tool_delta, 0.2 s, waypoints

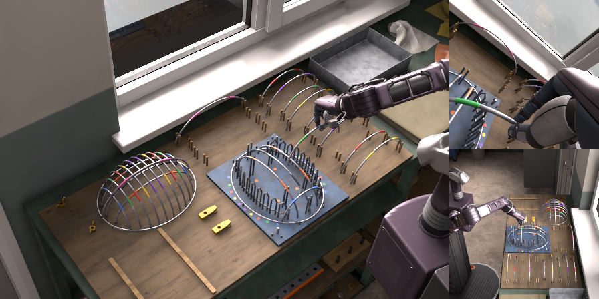R 279 1033 1062, -6 99 8, -52 -10 85, 0, tips 13 31 105, 14 45 106, 5 37 56, -8 35 50, -18 34 45. Base. Camera 1269, 2 73 68, 100 -3 0

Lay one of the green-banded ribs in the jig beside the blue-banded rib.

R556464506501500500500t501507498i501493498m500500500r500500500l500500500 B500500500
